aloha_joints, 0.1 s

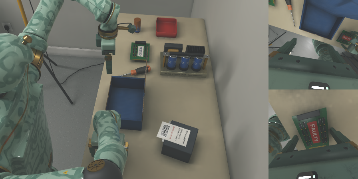R joints 120 6 -118 111 120 -70 33, 380 4 35, -1 -1 -100, 99 -11 0, 110. L joints 160 61 -127 122 158 -113 90, 382 290 252, 0 0 -100, 0 -100 0, 110. Torso joints 266. Base. Camera 435 -484 951, 4 66 -75, 100 -3 3
[2.800, 1.065, -2.208, 2.132, 2.760, -1.964, 1.564, 1.00, 2.092, 0.100, -2.061, 1.941, 2.098, -1.228, 0.583, 1.00, 0.266, 0.000, 0.000, 0.000]

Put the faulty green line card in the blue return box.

[2.800, 1.066, -2.209, 2.132, 2.759, -1.964, 1.564, 1.00, 2.074, 0.095, -2.074, 1.939, 2.066, -1.214, 0.592, 1.00, 0.267, 0.000, 0.000, 0.000]
